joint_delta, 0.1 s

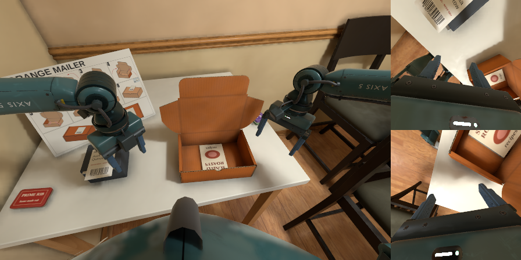R joints 103 56 -116 100 -77 74 -94, 444 -277 118, -10 11 -99, 73 68 1, 103. L joints 99 46 -104 120 -89 81 -59, 383 160 147, 1 0 -100, 74 -68 1, 70. Torso joints 397. Base. Head -3 46. Camera 110 -4 527, 70 -4 -72, -5 -100 0

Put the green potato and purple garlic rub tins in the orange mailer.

R499545506474524502561497 B500500500
